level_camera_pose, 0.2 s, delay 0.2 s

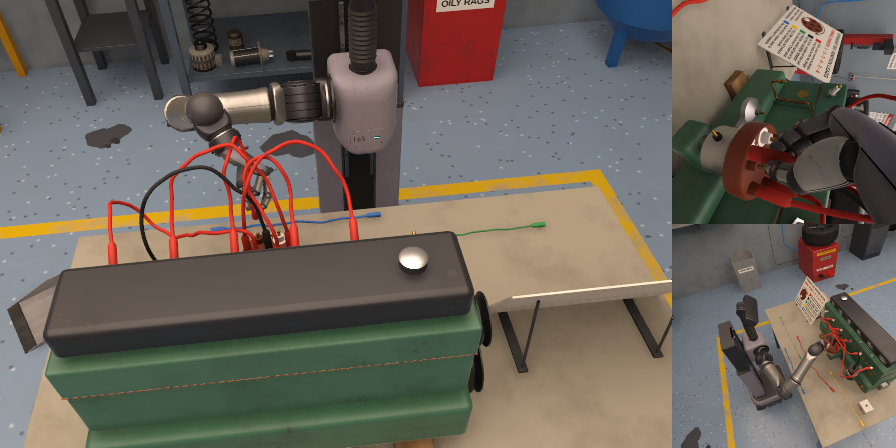R -195 817 838, -10 79 -61, 99 0 -15, 8, tips 11 36 103, 18 57 107, 3 55 107, -8 32 50. Base. Camera 1102, -3 72 69, 100 4 0
R451704459490579439599500485008t500500500i500500500m500500500r500500500 B500500500

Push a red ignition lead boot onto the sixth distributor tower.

R453699448491577437599499484000t501516493i499489497m501490496r500500501
